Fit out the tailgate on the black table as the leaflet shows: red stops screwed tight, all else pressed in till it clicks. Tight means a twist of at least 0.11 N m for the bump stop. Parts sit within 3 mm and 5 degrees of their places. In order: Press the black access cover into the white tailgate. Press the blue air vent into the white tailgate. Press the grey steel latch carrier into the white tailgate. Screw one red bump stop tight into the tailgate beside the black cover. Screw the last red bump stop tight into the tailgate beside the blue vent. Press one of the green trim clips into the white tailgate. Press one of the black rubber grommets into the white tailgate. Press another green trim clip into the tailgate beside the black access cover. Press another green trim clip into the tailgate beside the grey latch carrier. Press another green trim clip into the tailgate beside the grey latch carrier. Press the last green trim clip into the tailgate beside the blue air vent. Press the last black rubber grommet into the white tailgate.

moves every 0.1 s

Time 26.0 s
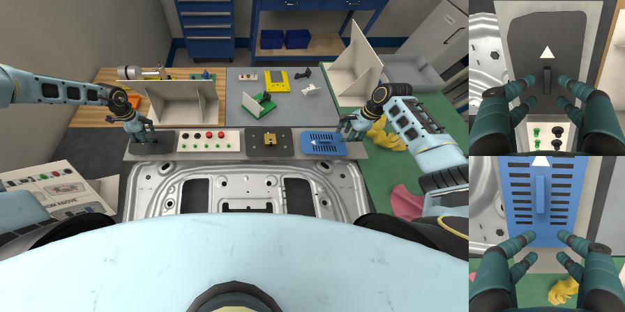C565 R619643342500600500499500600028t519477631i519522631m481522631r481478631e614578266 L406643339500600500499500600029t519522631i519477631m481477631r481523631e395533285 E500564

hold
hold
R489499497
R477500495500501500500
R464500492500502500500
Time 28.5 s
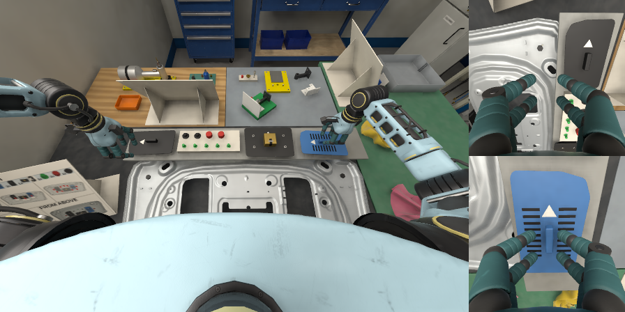C565 R601643339500600500502500600028t519477631i519522631m481522631r481478631e614581264 L409617310500600501499499600029t519522631i519477631m481477631r481523631e387511256 E500564

hold
hold
hold
hold
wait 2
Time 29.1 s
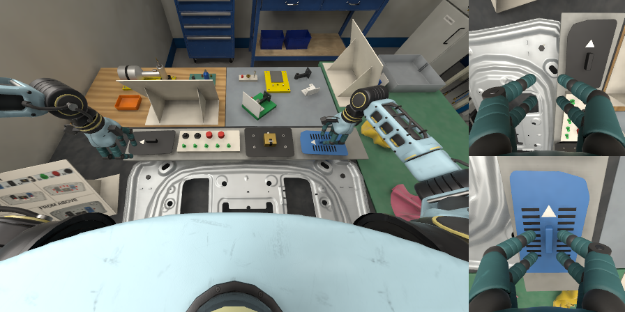C565 R601643339500600500502500600028t519477631i519522631m481522631r481478631e614581263 L409616309500600500499500600029t519522631i519477631m481477631r481523631e387511255 E500564

L497499500501499500500e497504498
L491498504502498500500e492509493
L481496509504497500500e486517486
L471494514506496501500e480526480
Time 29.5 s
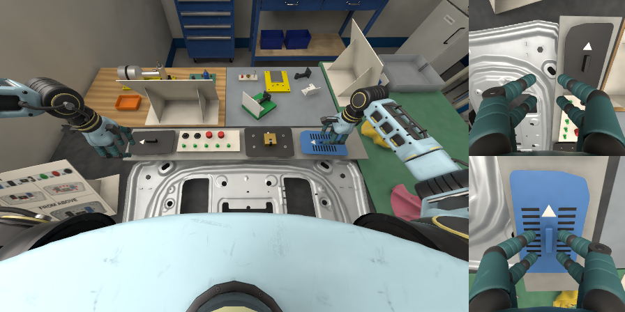C565 R601643339500600500502500600028t519477631i519522631m481522631r481478631e613581263 L407616310500600502497498600029t519522631i519477631m481477631r481523631e384513253 E500564

L462496516507495501500e475538475
L457500517506493501500e473551474
L457507517505493500500e475564478
L463516517504493500500e480577485
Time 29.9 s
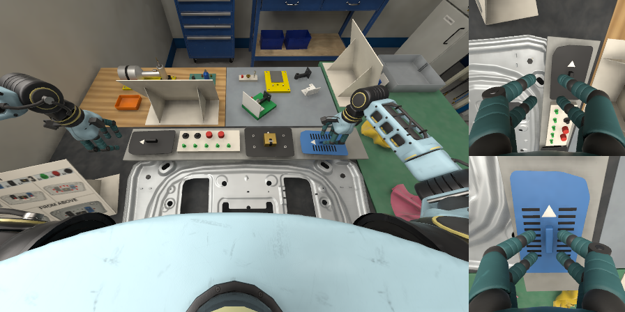C565 R601643339500600500502500600028t519477631i519522631m481522631r481478631e614581264 L393615316500600509491492599029t519522631i519477631m481477631r481523631e376528244 E500564

L474524519502495499500e487583495
Re500498501 L489531522500497499500e497587508
L505534525497500499500e508586522
L521531530496503500500e517577532
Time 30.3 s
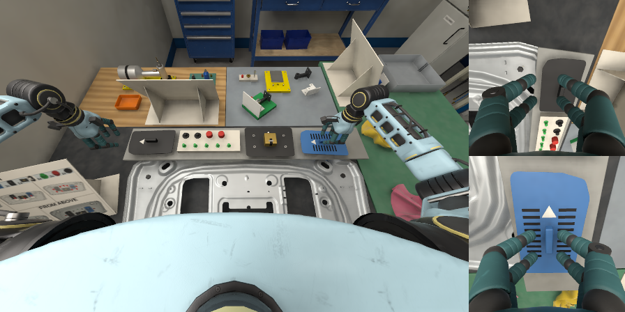C565 R601643339500600500502500600028t519477631i519522631m481522631r481478631e614581264 L387624324502600509486492599029t519522631i519477631m481477631r481523631e374556244 E500564

L534526532495506501500
L540518532495507502500
L541511529495508502500
L536505524497507503500
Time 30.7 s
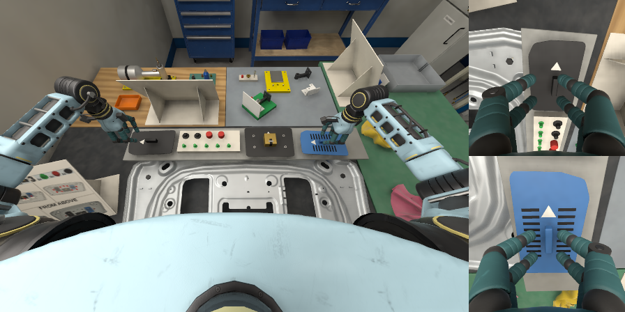C565 R601643339500600500502500600028t519477631i519522631m481522631r481478631e614580263 L398632334502600502493498600029t519522631i519477631m481477631r481523631e382575257 E500564

L528501517498505502500e522519527
L517500510499503502500
hold
hold
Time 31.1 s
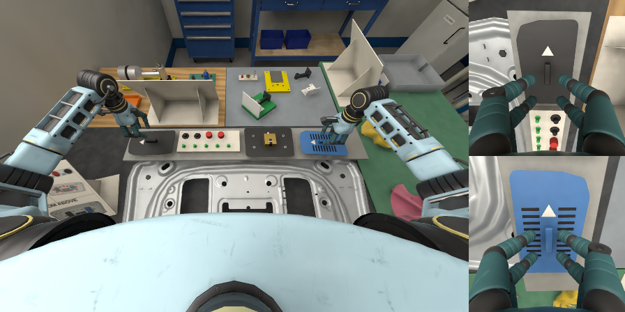C565 R601643339500600500502500600028t519477631i519522631m481522631r481478631e614580263 L405632339500600499498501600029t519522631i519477631m481477631r481523631e387580264 E500564

hold
L499508498501500500500
L499516498
L499524498
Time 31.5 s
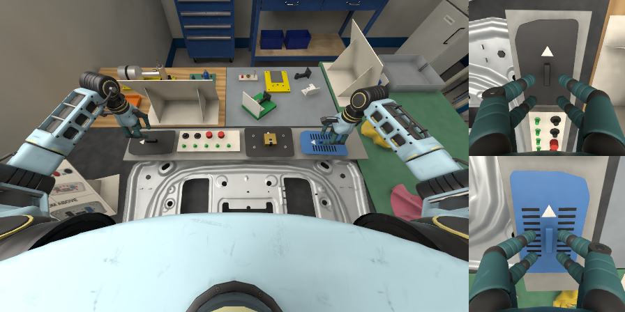C565 R601643339500600500502500600028t519477631i519522631m481522631r481478631e614581263 L405635339500600500498500600029t519522631i519477631m481477631r481523631e388580264 E500564

L499525499
L500522499
L500518499
hold
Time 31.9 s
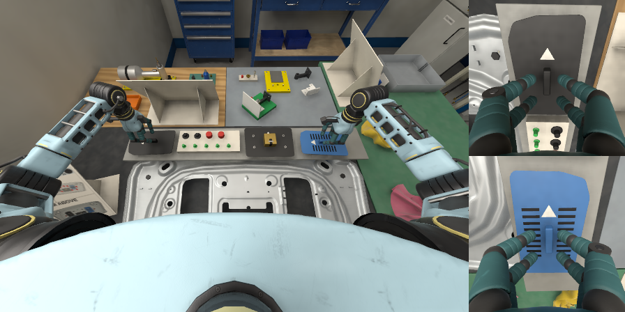C565 R601643339500600500502500600028t519477631i519522631m481522631r481478631e614581263 L405642339500600500498500600029t519522631i519477631m481477631r481523631e389582264 E500564

hold
hold
hold
R501509501t500505500i500494500m500494500r500506500 L500507499t500495500i500506500m500506500r500494500
R502517502 L500514499
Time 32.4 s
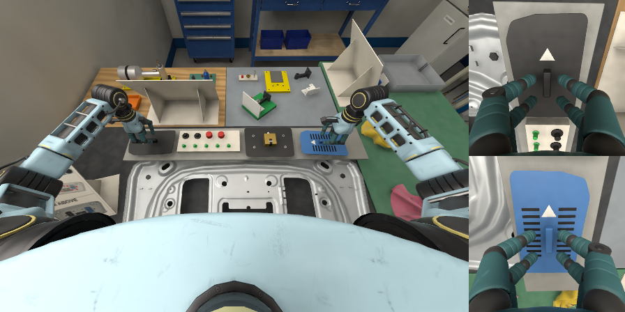C565 R601644339500600500502500600027t519478631i519521631m481521631r481479631e614581264 L405644339500600500498500600027t519521631i519478631m481478631r481522631e389583264 E500564

R502520502t500505500 L500517499t500495500i500506500m500506500r500494500
R501515500t500505500i500494500m500494500r500506500 L500514499t500495500i500506500m500506500r500494500
R500509499t500505500i500494500m500494500r500506500 L500509498t500495500i500506500m500506500r500494500
Rt500505500i500494500m500494500r500506500 L500505498t500495500i500506500m500506500r500494500
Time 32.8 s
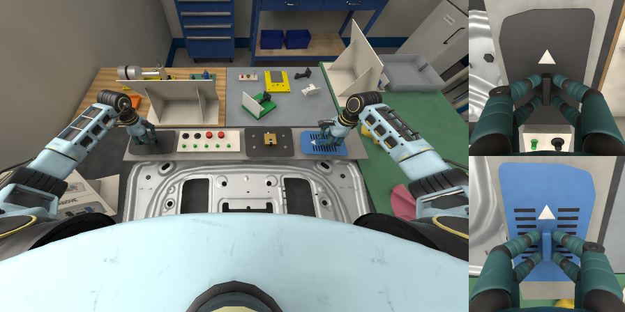C565 R601649339500600500502500600013t519485631i519514631m481514631r481486631e612583264 L405649339500600500498500600013t519515631i519486631m481486631r481514631e390584264 E500564

Rt500505500i500499500m500499500r500501500 Li500506500m500503500r500497500
R500501499t500504498i500492497m500492497r500508497 Lt500492497i500511495m500512495r500488495
Rt500511494i500480490m500480490r500519490 Lt500485492i500522488m500523488r500476487
Rt500518490i500469482m500469482r500529483 Lt500479488i500530481m500531481r500468480
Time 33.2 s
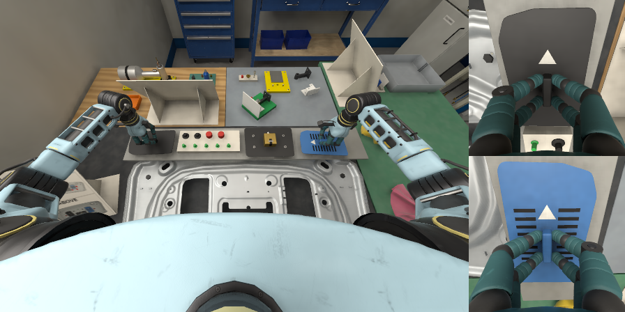C565 R601650340500600500502500600009t519488631i519513631m481513631r481488631e612583265 L405649339500600500498500600008t519513631i519488631m481488631r481513631e390585264 E500564

Rt500519490i500469481m500469481r500530482 Lt500480489m500530482r500469481
R500499498 L500499498r500470482
R500492498i500470482m500470482 L500492498
R499484498 L501483498500501500500
R497474494501504500500 L505474494501504500500
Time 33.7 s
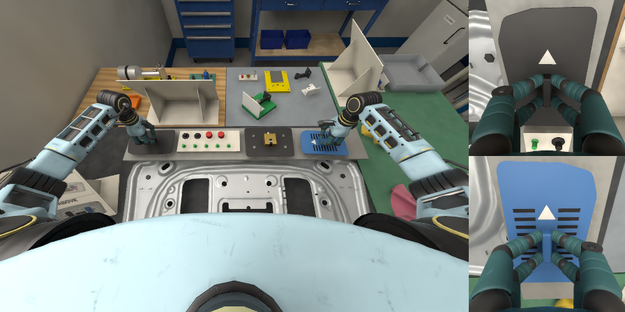C565 R601649339500600500501500600007t519488630i519512631m481512631r481488631e612582264 L405649339500600500498500600007t519512630i519488631m481488631r481512631e390584264 E500564

R494471487501508500500 L510471487500508500500
R489477478500514500500 L517477478500514500500
R485485471500519500500 L523486470500520500500
R482494466499522500500 L527494466500523499500
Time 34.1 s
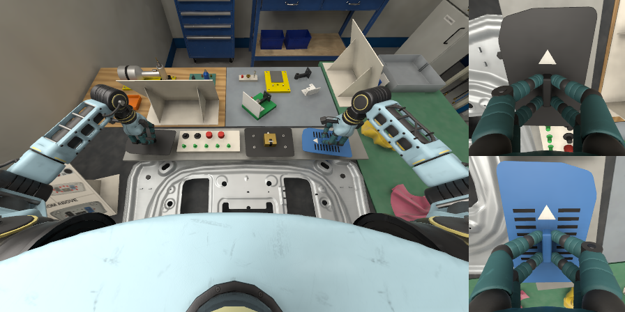C565 R598640334500600501515499599007t519488630i519512631m481512631r481488631e617579259 L410640333499600501512499599007t519512630i519488631m481488631r481512631e386580260 E500564

R481498465499524500500 L529498464499525499500
R481500464499524501500 L529500464499525499500
R481500465500524501500 L529501464499525500500
R482501465500524501500 L529502464499525500500
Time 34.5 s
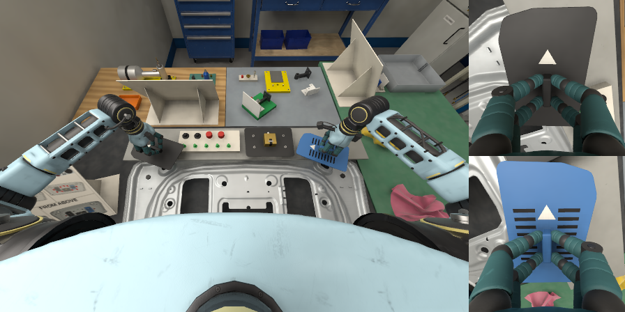C565 R592640323501600501541499591007t519488630i519512631m481512631r481488631e620576252 L420640322500600501539499592007t519512630i519488631m481488631r481512631e382578255 E500564

R481501465500524500500 L529503463499525499500
R481502464499525500500 L529503464500525499500
R481502464499524501500 L529505463500524499500
R481503464499524501500e508481489 L529505464500524500500
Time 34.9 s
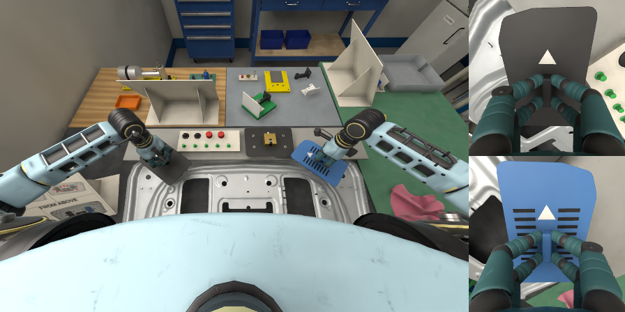C565 R586641311501600501565499576007t519488630i519512631m481512631r481488631e624571246 L430641310500600501564499577007t519512630i519488631m481488631r481512631e381576252 E500564

R482504465500524501500 L529506464499524500500
R482505465499524500500 L529506465499525500500
R482506465499524500500 L529506465499525499500t500482491
R481506465499524501500 L529506464499525499500
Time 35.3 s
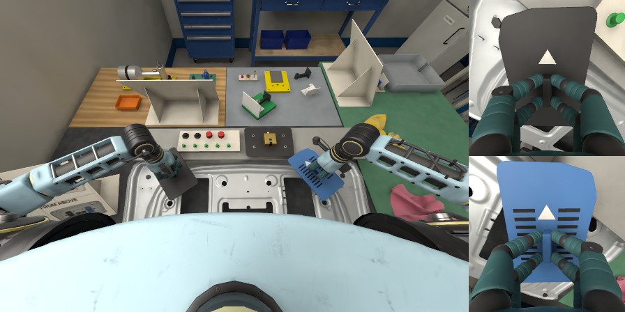C565 R580642300501600500583499555007t519488630i519512631m481512631r481488631e626565243 L439643299500600500583500556007t519512630i519488631m481488631r481512631e381578250 E500564

R481505465500524501500 L528506464500524499500
R481505465500524501500 L528506464500524500500
R481505465500524500500 L529506464500524500500
R481506465500524500500 L529506464499524500500
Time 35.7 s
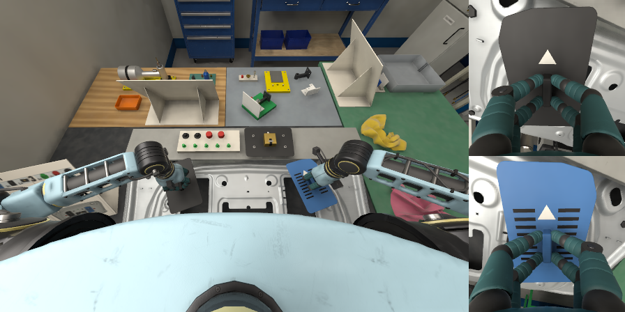C565 R574644289500600500595499530007t519488630i519512631m481512631r481488631e627560242 L449645287500600500595500530007t519512630i519488631m481488631r481512631e383582250 E500564

R482508467500523500500 L528508465499524499500
R484513471499520500500 L524513469499521499500
R487518476499516501500 L519518475500517499500
R491520485499510501500 L512520485
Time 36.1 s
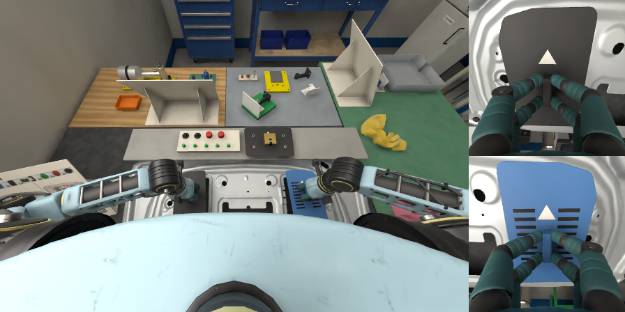C565 R568649279501600500600499506007t519488630i519512631m481512631r481488631e626563240 L458649277500600500600500505007t519512630i519488631m481488631r481512631e387588250 E500564

R496518492 L506518492
R499512497500502500500 L502512497500501500500
Rt500517492r500530482
hold
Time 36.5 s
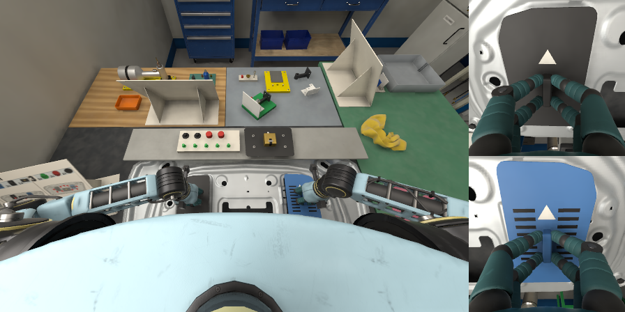C565 R568654277500600499600500501007t519488630i519512631m481512631r481488631e625568238 L459654275500600500600500501007t519512630i519488631m481488631r481512631e388590249 E500564

R499500499 L499500499
hold
hold
L500500499
R500501500501499498500 L500501500500500501500
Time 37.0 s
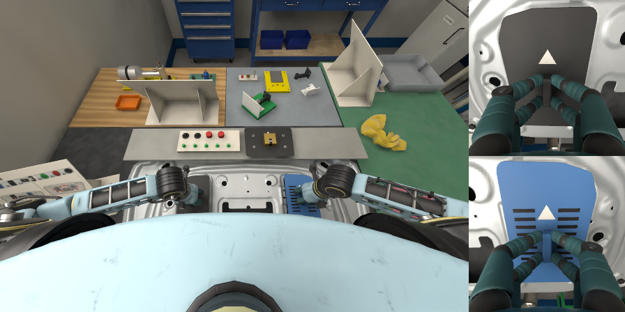C565 R567654277500600500600500501007t519488630i519512631m481512631r481488631e625568238 L459655275500600500600500501007t519512630i519488631m481488631r481512631e388590249 E500564

R500503500 L500503501500500502500
R499505500 L500505501
R500506499 L500506500
R500506499 L500507499
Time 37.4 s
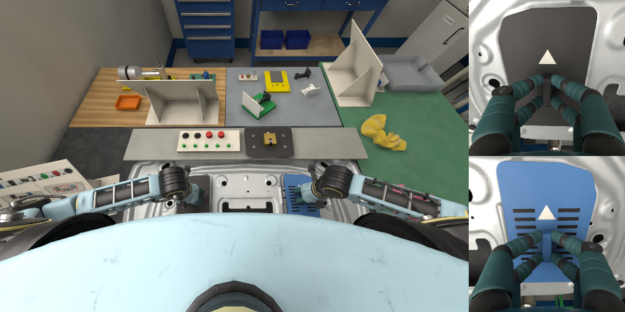C565 R567655278502600500600498502007t519488630i519512631m481512631r481488631e624571237 L459656276499600499600501501007t519512630i519488631m481488631r481512631e389591249 E500564

R500507499 L499507498
R499506499 L499507499
R499506499 L499506499
R499506499 L500506499
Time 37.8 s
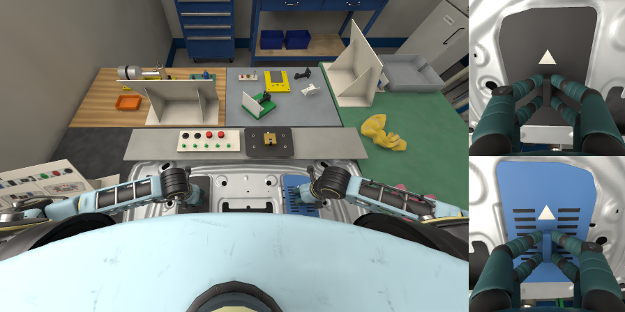C565 R567658278502600500600498502007t519488630i519512631m481512631r481488631e624572237 L459659276499600500600501501007t519512630i519488631m481488631r481512631e390592249 E500564

R500507499 L500506499
R500507499 L500506499
R500505499 L500505499
hold
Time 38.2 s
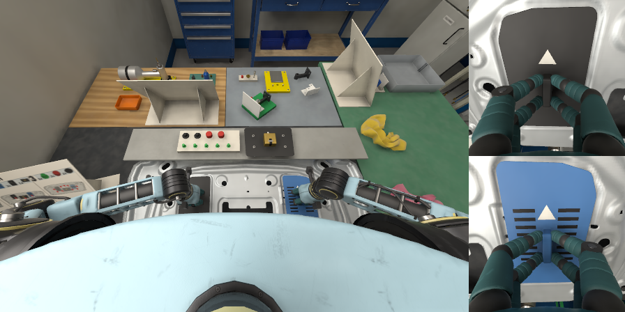C565 R568660278502600500600498502007t519488630i519512631m481512631r481488631e623574237 L459660276499600500600501501007t519512630i519488631m481488631r481512631e390592249 E500564

R499503499
R499503499
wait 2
R499501499t500509497i500484493m500484493r500516493 L499501499t500491496i500516492m500516492r500484492
R499497499500499500500t500499500i500499500m500500501r500500501 L499497499t500500501i500500501m500499500r500500501
R498486501500498500500t500498500i500502500m500502500r500498500 L499490499t500502500i500498500m500498500r500502500
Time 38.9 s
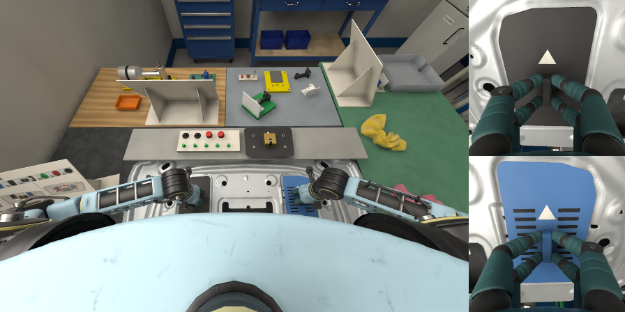C565 R567659278502600500600498503010t519487630i519514631m481514632r481487631e623574236 L459660276499600500600501501010t519513631i519487632m481486631r481513631e390592249 E500564

R497476505500495500500t500496500i500504500m500504500r500496500 L500481501500499500500t500504500i500496500m500496500r500504500
R492472515501489500500t500490500i500510499m500511499r500489499 L501476511500495500500t500507499i500492499m500492499r500507499
R489477523500483500500t500477500i500523499m500523499r500477499 L503476522500490500500t500507500r500507499
R486484530500479500500t500475501i500526500m500526500r500474500 L505482533500486500500m500495500r500505500
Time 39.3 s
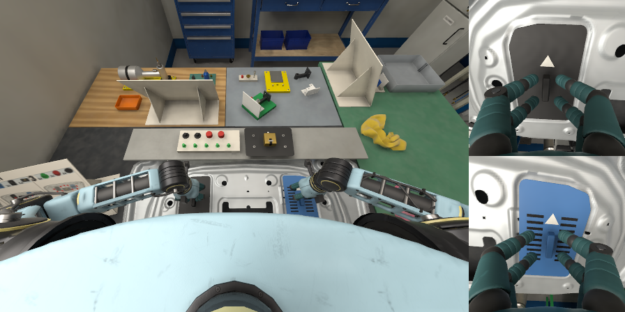C565 R565651283502600501599498516041t519471631i519528631m481528631r481472631e624573239 L460652281499600499600501508024t519520630i519480631m481480631r481520631e390591251 E500564

R486489533500477500500m500519500 L507487538500484500500t500502501i500498500
R486492533500476500500t500491500 L507490540500484500500
R485493533500476500500i500504500 L507491540501483500500
R485493532500476500500 L506492539501483500500e519511516
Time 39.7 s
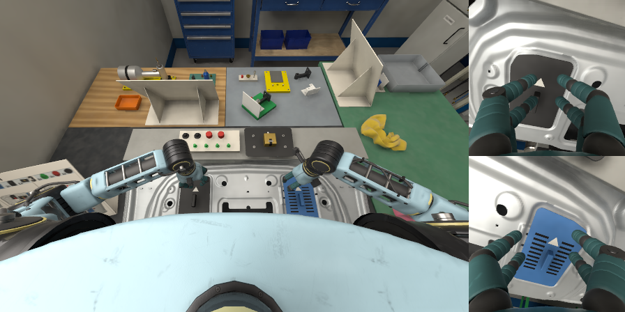C565 R560648294501600500591499542068t519458631i519542631m481542631r481458631e618583244 L462649294499600499596502527027t519522631i519479631m481478631r481521631e395594257 E500564

R484492532501476500500t500499500 L506493539501483500500
R485492532501476501500r500499500 L506493539501483499500
R485492533501477501500 L506493539501483499500
R485492532500477500500 L506492540501483500500
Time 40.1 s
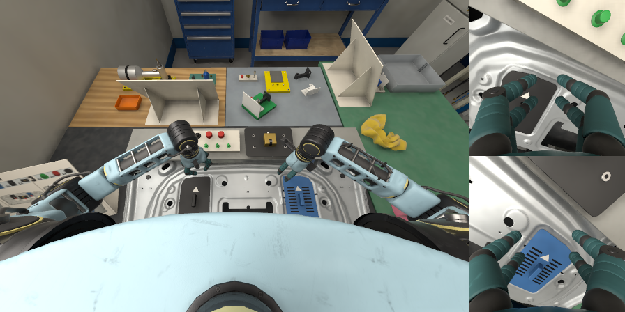C565 R555646305500600501576499565069t519457631i519543631m481542631r481458631e612589252 L464647307500600499589501545027t519522631i519479631m481478631r481521631e401597263 E500564

R485492533500477500500 L507492539501483500500
R485493532500476500500 L507492540501483500500e518497526
R486493532501476500500 L507492539501483500500e517494526
R486492532501476501500 L506492539501483500500
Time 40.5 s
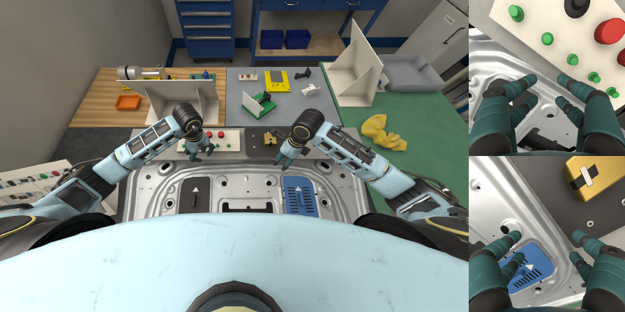C565 R550644316501600501555499584069t519457631i519543631m481542631r481457631e606592262 L467644321499600499578501562027t519522631i519479631m481478631r481521631e408597271 E500564

R486492532501477500500 L506492539501483500500
R485492532500477500500 L506492539501483500500
R485492532500477500500 L507493539501483500500
R485492533500477501500 L507493539501483500500
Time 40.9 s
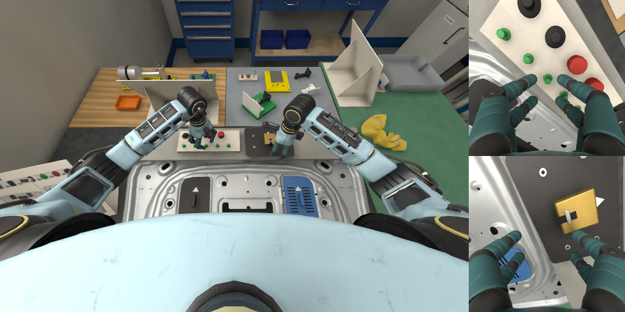C565 R545641327500600500530500595069t519457631i519543631m481542631r481457631e599592271 L469642334500600499564501577027t519522631i519479631m481478631r481521631e415595279 E500564

R485493532501477501500 L506494538502483500500
R486494531501477500500 L505496534502485500500
R487497529501478500500 L504500527502488500500
R490502521501484500500 L503505516
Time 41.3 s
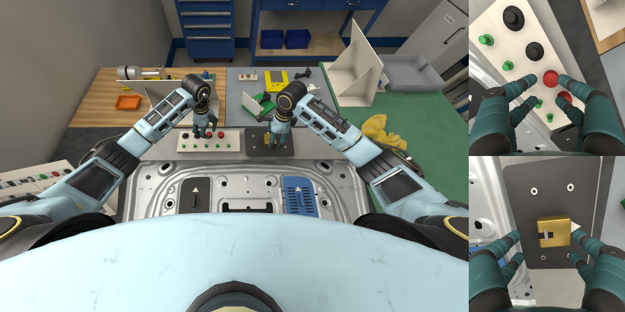C565 R541640338500600500504500600069t519457631i519543631m481542631r481457631e592590279 L470641346500600499551501586027t519522631i519479631m481478631r481521631e423592285 E500564

R493508513501490500500 L501508507501496500500
R497507505501495500500 L500507501
R499504501
hold
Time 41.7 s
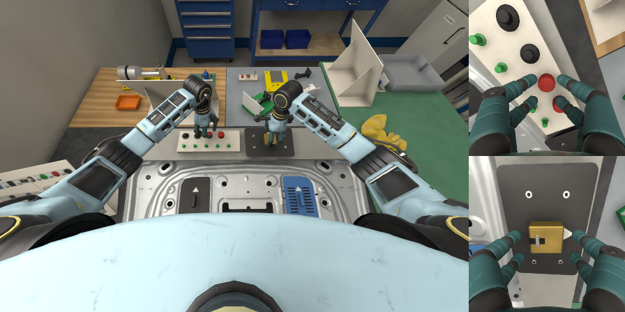C565 R540642340500600500498500600069t519457631i519543631m481542631r481457631e590590282 L471643347500600500549500587027t519522631i519479631m481478631r481521631e425592286 E500564

hold
hold
R499509499500501500500t500505500i500495500m500495500r500505500
R499518500
R499520499t500505500r500505500
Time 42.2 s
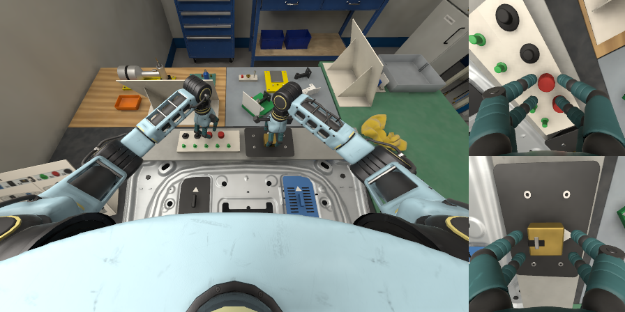C565 R540645340500600500498500600063t519461631i519540631m481540631r481460631e589591282 L471644347500600500549500587027t519522631i519479631m481478631r481521631e425592286 E500564

R499515499t500505500i500495500m500495500r500505500
R499509499t500505500i500495500m500495500r500505500
R500505499t500501500i500495500m500495500r500505500
Rt500499500i500495500m500495500r500499500
